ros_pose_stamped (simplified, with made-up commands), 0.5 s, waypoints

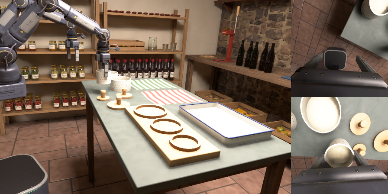R 519 -404 124, 0 0 -100, -22 -97 0, 83. L 505 -49 166, 0 0 -100, 0 -100 0, 110. Base. Camera -217 -1538 417, 66 69 -31, 73 -68 5
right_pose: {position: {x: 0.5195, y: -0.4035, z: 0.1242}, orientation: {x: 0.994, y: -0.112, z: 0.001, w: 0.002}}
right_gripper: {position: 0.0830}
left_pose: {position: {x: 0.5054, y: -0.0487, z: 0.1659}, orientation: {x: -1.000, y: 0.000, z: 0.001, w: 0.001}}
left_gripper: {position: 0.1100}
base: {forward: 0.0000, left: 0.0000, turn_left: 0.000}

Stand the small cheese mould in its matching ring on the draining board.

right_pose: {position: {x: 0.5200, y: -0.4022, z: 0.1251}, orientation: {x: 0.994, y: -0.112, z: 0.001, w: 0.002}}
right_gripper: {position: 0.0730}
left_pose: {position: {x: 0.5056, y: -0.0477, z: 0.1658}, orientation: {x: -1.000, y: 0.000, z: 0.000, w: 0.000}}
base: {forward: 0.0086, left: -0.0359, turn_left: -0.025}
